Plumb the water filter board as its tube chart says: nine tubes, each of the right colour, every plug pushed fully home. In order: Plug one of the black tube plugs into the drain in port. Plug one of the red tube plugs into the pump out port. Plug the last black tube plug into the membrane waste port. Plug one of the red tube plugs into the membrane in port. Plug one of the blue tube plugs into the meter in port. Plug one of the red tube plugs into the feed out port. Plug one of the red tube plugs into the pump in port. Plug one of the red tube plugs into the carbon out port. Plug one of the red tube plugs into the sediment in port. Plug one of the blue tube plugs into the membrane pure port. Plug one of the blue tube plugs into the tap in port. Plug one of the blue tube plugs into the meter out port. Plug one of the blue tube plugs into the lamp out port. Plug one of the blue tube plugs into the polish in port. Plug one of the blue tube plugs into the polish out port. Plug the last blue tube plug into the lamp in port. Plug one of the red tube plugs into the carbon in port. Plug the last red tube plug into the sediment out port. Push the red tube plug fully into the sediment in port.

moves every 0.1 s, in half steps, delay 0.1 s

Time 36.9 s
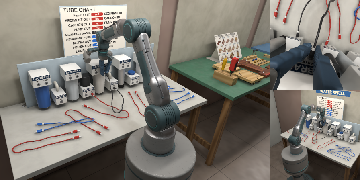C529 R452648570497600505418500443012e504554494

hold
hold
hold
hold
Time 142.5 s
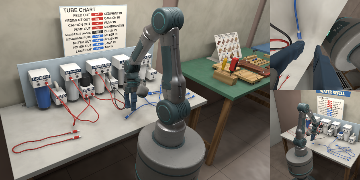C529 R506677506509595470569473433032e534539480

R475558523499478496500
R464518528
R462492529
R476486517
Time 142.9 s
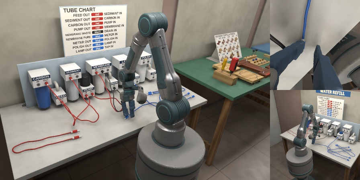C529 R503690510517594470579469447032e522546494

hold
hold
R502498499
hold
R499500504500498500485
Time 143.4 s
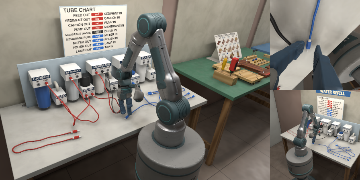C529 R500689513516594471579470447032e521547494

R497506513500494500500
R496514516
R498520509
R501520502
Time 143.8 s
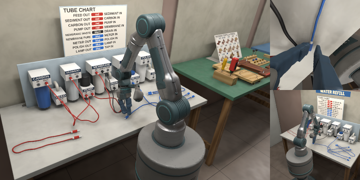C529 R499690515517594471581470449017e520548496

R501518498
R502518499
R502514499
R502510499
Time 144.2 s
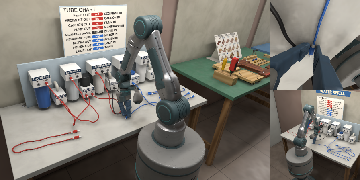C529 R499694515517594471580469449017e517550499

hold
hold
hold
R501504498
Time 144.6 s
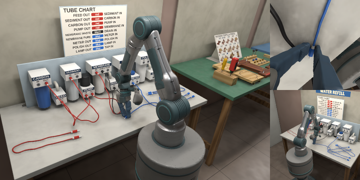C529 R499696515517594471581470449017e517551499

R501506498
hold
hold
R503506497500498500492
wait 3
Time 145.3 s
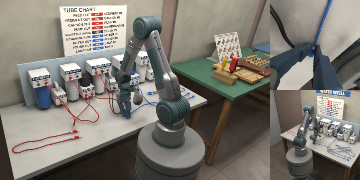C529 R499696515517594472581470449013e517551499

hold
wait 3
R501482498500502500500
R501454498500506500500
R501416498503524503500
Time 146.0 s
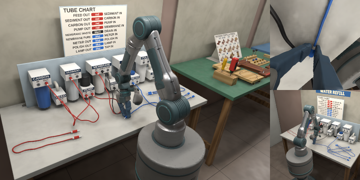C529 R499695515518594472581470449012e517551499

R499390498505542505500
R500374500507556504500
R498372501509562504500
R498372501509564502500
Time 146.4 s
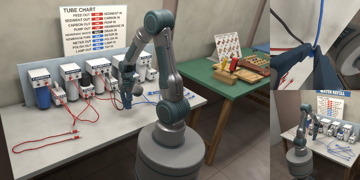C529 R499675515508596472566474429012e531541484

R496372501509564502500
R496372507508564500500
R493374514510564499500
R484388533510560497500
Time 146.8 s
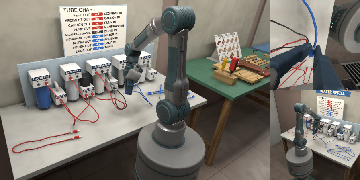C529 R498650516495598479529481406012e546534464

R473410553507558496500
R460448581507558496500
R450482600509560494490
R442510609509562494500
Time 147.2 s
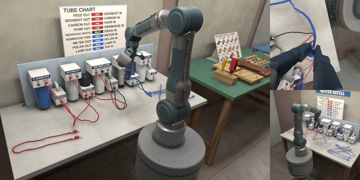C529 R494632524490599487493486401012e549534461

R438524610511564493500
R437534606511564493500
R436540602510564491500
R438544600508560492500
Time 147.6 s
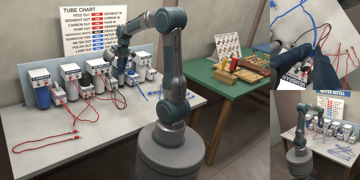C529 R481636548493600497446494416012e537537477

R442546592507552494500
R453540573505534497500
R468530550
R484516527
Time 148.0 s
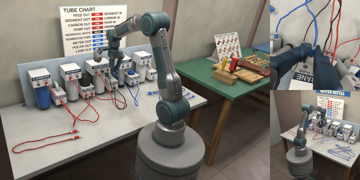C529 R469645566498600502420500440012e524546493

hold
hold
hold
hold
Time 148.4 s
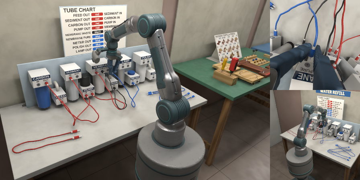C529 R467647569498600503419500441012e522548496

R494498510500502500500
R491496519500504500500
R489498522
R491498519
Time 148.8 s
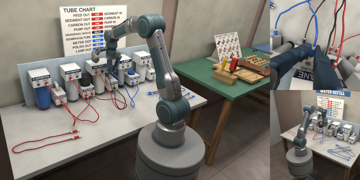C529 R465647571498600503419500442012e521549498

R492496515
R493496512
R494496510
R494498510
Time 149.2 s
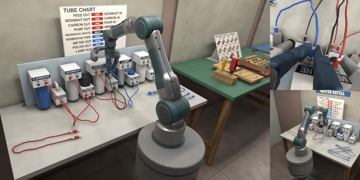C529 R463647575498600503418500442012e519551501

R491496513
R490494517
R489494520
R491496519
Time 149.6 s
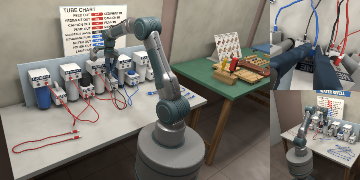C529 R462647576498600502418500442012e517553503

R489496522
hold
hold
R487496522
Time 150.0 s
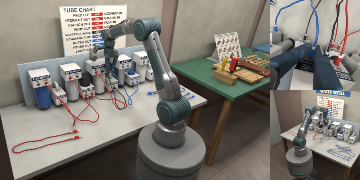C529 R462647576499600501418500443012e516554504

R484496525
hold
hold
R486498524
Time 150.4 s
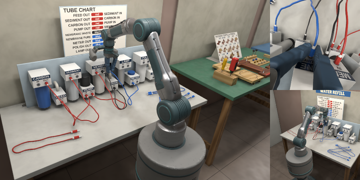C529 R461647577499600501418500443012e516555505

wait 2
R493496512
R499496502505498503510
R500496500
hold
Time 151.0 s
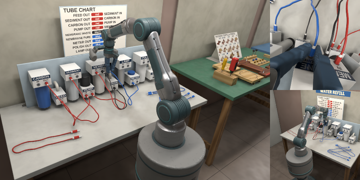C529 R461647577499600502418500443012e516554504

hold
hold
R504494493
R504494491
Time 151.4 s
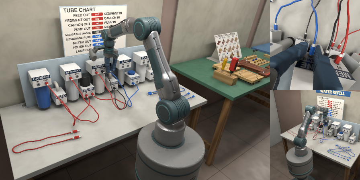C529 R461647577498600503418500442022e517553503

hold
R503496495
hold
hold
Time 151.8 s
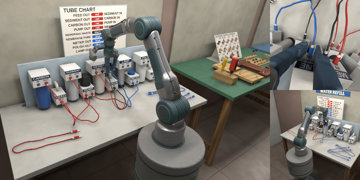C529 R461646576498600503418500442022e517552502

hold
R505502497501502502500
R507506494503502503500
R509506494505502503500
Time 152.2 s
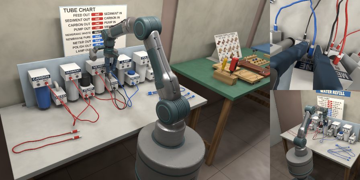C529 R461646576498600503418500442022e518552502

R507504494505500503500
R505502495
hold
hold
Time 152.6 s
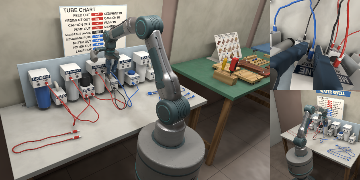C529 R462648575496600506418500443022e519550500

R502498499500500500478
hold
hold
hold
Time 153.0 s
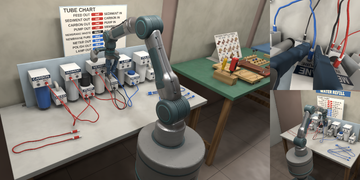C529 R462648575496600506418500443013e519551500

hold
hold
hold
hold
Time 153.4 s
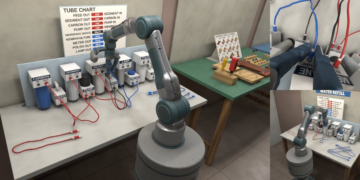C529 R462648575496600505418500443012e519551500

hold
R499496502
R496496507
R493496512
R492496517
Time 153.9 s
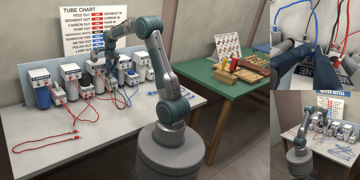C529 R462648575496600505418500443012e519551501

R488496518
R489496520
R492498515
hold
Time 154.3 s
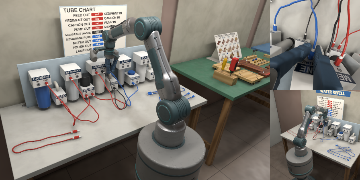C529 R462648576497600504418500443012e517553502

hold
R496498507
R499496502503500503510
R501496502502500501509
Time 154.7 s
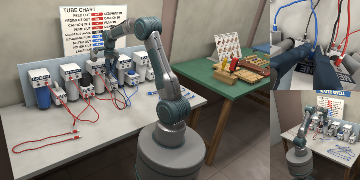C529 R462648576497600504418500443012e517553503

hold
hold
R503492497502500501500
R507474488
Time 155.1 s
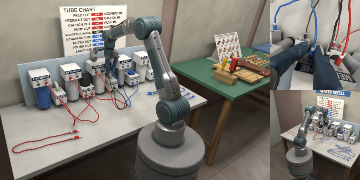C529 R461648577497600505418500443021e518552502

R514454476501502502500
R532448456499506502500
R554458438499512504511
R577478424498518507500
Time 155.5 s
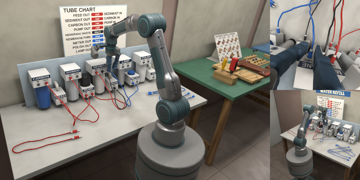C529 R465640571495600505416499445021e522548496

R591498424498520509500
R605516453498522507500
R613528490498522507500
R613536528498522507500
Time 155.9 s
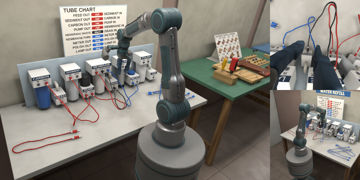C529 R481640559490599506410494456032e535539482

R611538551498522507500
R606538565500522506500
R604538570502522508500
R602538572502522508500
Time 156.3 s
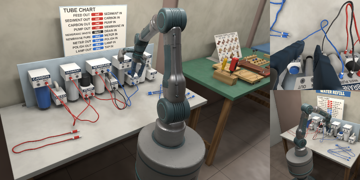C529 R506649570485599506405487472032e541539486

R604538572502522506500
R602538572502522506500
R602538572503522505500
R603538574504522507500
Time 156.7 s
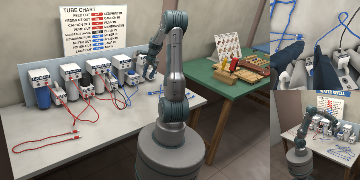C529 R526657585480598509403481487032e547543497

R601540575504522507500
R595542578503522505500
R588546582503522505500
R576550591506522507500
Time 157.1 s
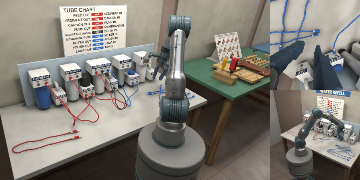C529 R546666601477596514403476502032e555550510

R565556596506522507500
R549564599505522505500
R536572590505520505500
R520568561505514503500
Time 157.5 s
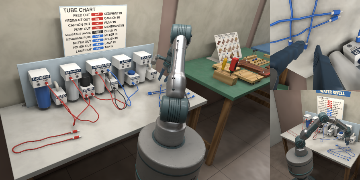C529 R558676618474595519405472514032e563563526

R508556529504508501500
R498530509
hold
R498498501
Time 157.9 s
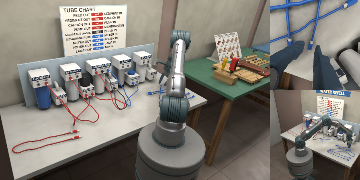C529 R561688626474594522407470521032e566573534

hold
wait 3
R495496497
hold
hold
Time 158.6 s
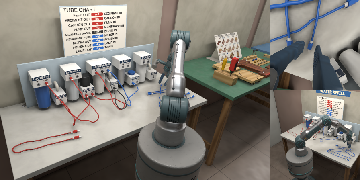C529 R560688626474594523407470520032e565573534

hold
R501504496492496502485
R504512493485492504500
R505518495
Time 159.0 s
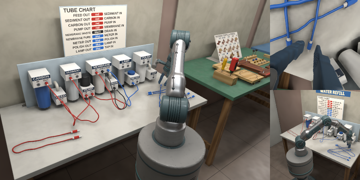C529 R560688626474594521407470520032e565574535

R501520496
R497518497500500500500
R497518497
R499516498
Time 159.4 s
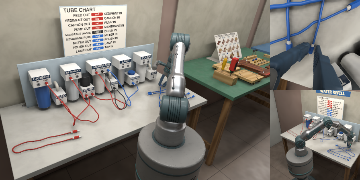C529 R561693626472595515407470519017e567578538

R499512498
hold
hold
R499504498
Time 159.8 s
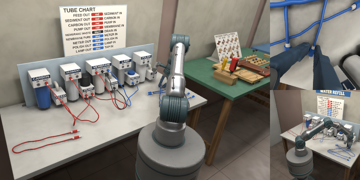C529 R561696626472595515407470519017e567580539

R499508498
hold
hold
R498508499500500500492
hold
